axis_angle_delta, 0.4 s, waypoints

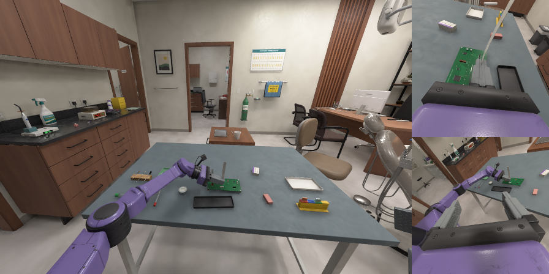R 280 -184 354, 56 78 -29, 75 -62 -21, 94. L 704 54 50, 16 -92 -37, -99 -16 -3, 0. Camera 142 19 512, 91 19 -37, 20 -98 0

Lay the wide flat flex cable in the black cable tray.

right position: -0.1 0.0 0.0
left position: -1.1 0.1 1.9; rotation: -0.40 0.67 0.63 8.4
